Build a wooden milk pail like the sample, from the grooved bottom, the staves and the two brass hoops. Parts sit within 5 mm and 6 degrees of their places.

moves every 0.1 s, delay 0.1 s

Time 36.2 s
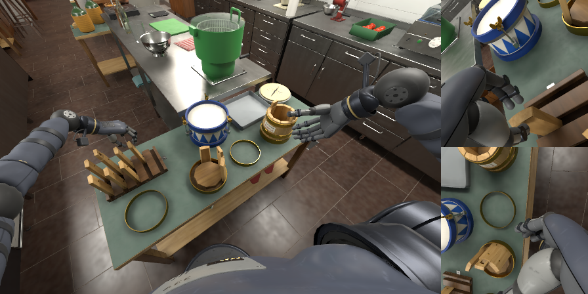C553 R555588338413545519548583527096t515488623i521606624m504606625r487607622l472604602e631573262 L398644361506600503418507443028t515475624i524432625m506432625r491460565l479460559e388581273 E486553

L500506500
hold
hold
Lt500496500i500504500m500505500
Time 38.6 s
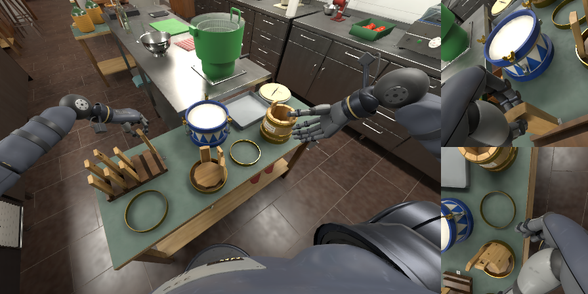C553 R555588338413545519548583527096t515488623i521606624m504606625r487607622l472604602e631573262 L425622360504600504427506432012t515468624i523441625m506441625r490459557l478458552e380573268 E486553

L560474498501490499500t501478492r500498499l500500499e505485513
L560473498500490499500
L560473498500490499500
L560474498500491499500
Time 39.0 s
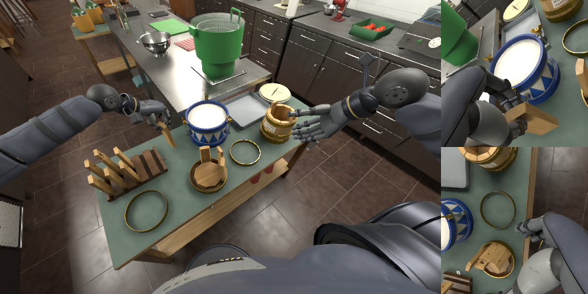C553 R555588338413545519548583527096t515488623i521606624m504606625r487607622l472604602e632573262 L451611359504600506438508422012t515468624i523441625m506441625r490457556l478458551e384567275 E486553

L559474498500491499500
L559473499500490500500
L559473498500490500500
L558476498500490499500e538484529
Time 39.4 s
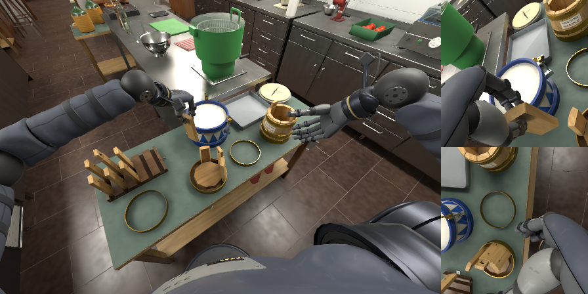C553 R555588338413545519548583527096t515488623i521606624m504606625r487607622l472604602e631573262 L477600359503600507449508414012t515468624i523441625m506441625r490457556l478458551e397563288 E486553

L549488498500492499500e535490523
L538503499500494500500
L522527499500496500500
L510546500
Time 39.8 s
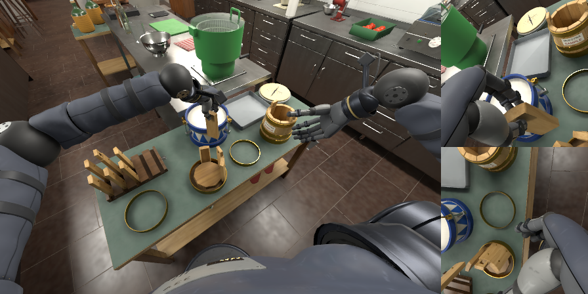C553 R555588338413544519548583527096t515488623i521606624m504606625r487607622l472604602e631573262 L493601358503600507458508410012t515468624i523441625m506441625r490457556l478458551e409563295 E486553

L502559500
L499562500e503531493
L499561499e503529492
L500555499e506527493
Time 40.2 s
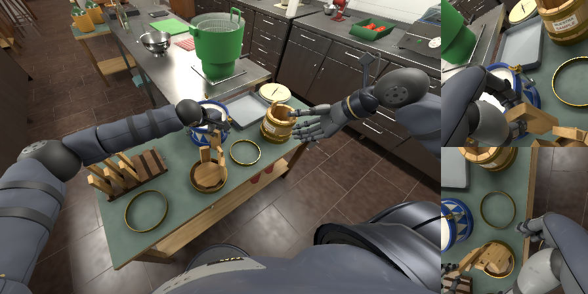C553 R555588338413545519548583527096t515488623i521606624m504606625r487607622l472604602e632573262 L494627358503600507458508410012t515468624i523441625m506441625r490457556l478458551e412576293 E486553

L501540499
L500525500
L499511500
hold
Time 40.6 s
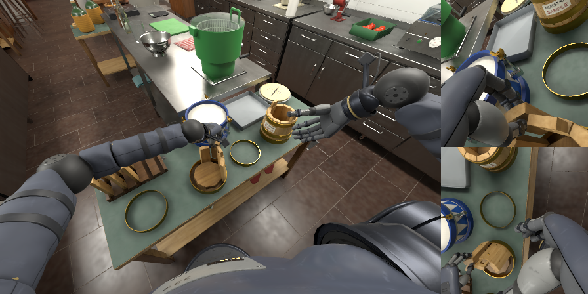C553 R555588338413545519548583527096t515488623i521606624m504606625r487607622l472604602e631573262 L494639358503600507458508410012t515468624i523441625m506441625r490457556l478458551e414583291 E486553

hold
L500499500500499500500
L500499500
hold
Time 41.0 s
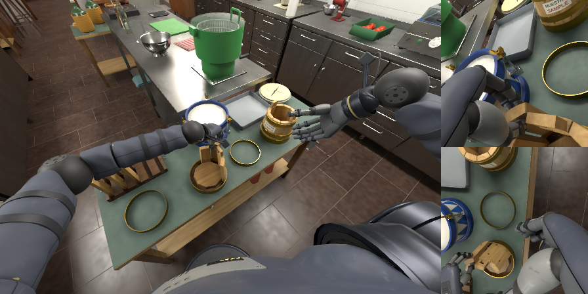C553 R555588338413545519548583527096t515488623i521606624m504606625r487607622l472604602e631573262 L494639358503600507459508409012t515468624i523441625m506441625r490457556l478458551e414583291 E486553

hold
L499500498499500500500
L497500496498500500500
L497501495497500500500
L497501495497499500500
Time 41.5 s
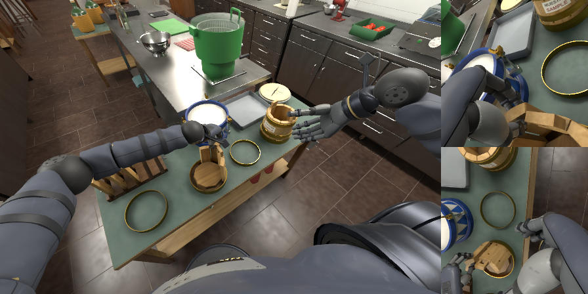C553 R555588338413545519548583527096t515488623i521606624m504606625r487607622l472604602e631573262 L493640357503600505459506409012t515468624i523441625m506441625r490457556l478458551e413583291 E486553

L497501496497499499500
L498503497
L500504499
L500505500
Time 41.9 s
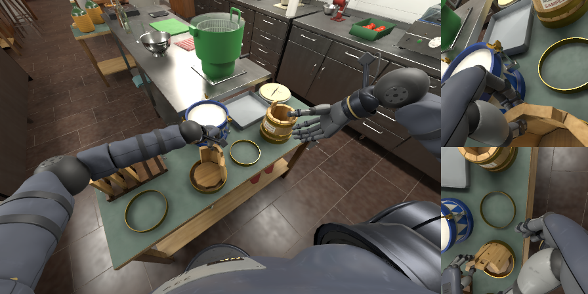C553 R555588338413545519548583527096t515488623i521606624m504606625r487607622l472604602e631573262 L493641355504600502460503409012t515468624i523441625m506441625r490457556l478458551e412583290 E486553

L500505500501500500500
L500506499
L499506498501500500500
L499506499
